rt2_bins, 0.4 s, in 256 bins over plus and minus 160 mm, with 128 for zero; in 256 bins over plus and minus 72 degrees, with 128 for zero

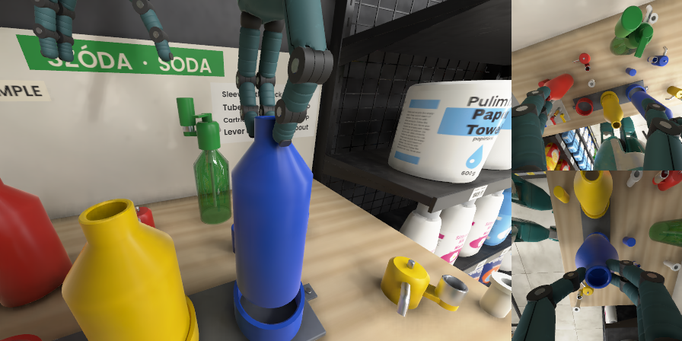R 378 -19 274, 0 1 -100, 94 34 0, 25, tips 0 -21 145, 12 20 146, -12 22 146. L 502 199 361, 0 1 -100, 0 -100 -1, 126, tips 0 75 145, 12 -74 147, -12 -74 147. Base. Camera 201 -1 298, 93 -1 -37, -1 -100 0

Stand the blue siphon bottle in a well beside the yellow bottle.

0 128 127 112 128 126 128 233 128 128 128 128 128 128 128 128 128 128 128 128 128 128 128 0 128 128 128 128 128 128 128 128 128 128 128 128
